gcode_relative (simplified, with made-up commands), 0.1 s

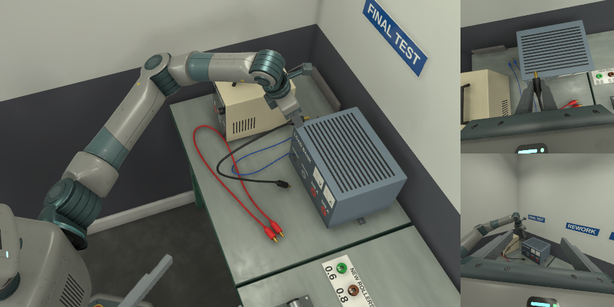R 466 7 582, 40 91 -7, 91 -41 -6, 128. L 592 625 294, 35 21 -91, 49 -87 -1, 19. Base. Camera 559 -203 1250, -11 57 -81, 98 18 -1

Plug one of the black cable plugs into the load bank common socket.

T2 G91 G1 X-7.1 Y-1.8 Z-21.6 A-0.2 B0.3 C0.2 S0.0
